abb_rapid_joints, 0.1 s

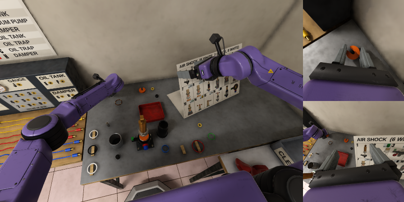R joints 86 89 105 131 65 57 7, 517 -266 288, 71 34 -62, 43 -90 0, 94. L joints 74 7 86 47 15 90 69, 708 151 29, 47 44 -77, 68 -73 0, 41. Torso joints 763. Base. Camera 123 -17 651, 59 -13 -80, -22 -98 0
T_ROB_R: MoveAbsJ [85.9,89.1,105.2,130.6,64.5,57.2,7.1], vmax, fine, tool0;
T_ROB_R: g_MoveTo 94.0;
T_ROB_L: MoveAbsJ [74.3,7.1,86.2,47.2,14.5,89.9,68.9], vmax, fine, tool0;
T_ROB_L: g_MoveTo 41.3;
Set_torso [762.9];
Set_base [0.0,0.0,0.0];

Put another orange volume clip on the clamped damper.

T_ROB_R: MoveAbsJ [86.0,89.0,105.2,130.6,64.4,57.3,7.2], vmax, fine, tool0;
T_ROB_L: MoveAbsJ [76.1,17.0,87.2,61.9,18.3,88.1,61.3], vmax, fine, tool0;
T_ROB_L: g_MoveTo 35.4;
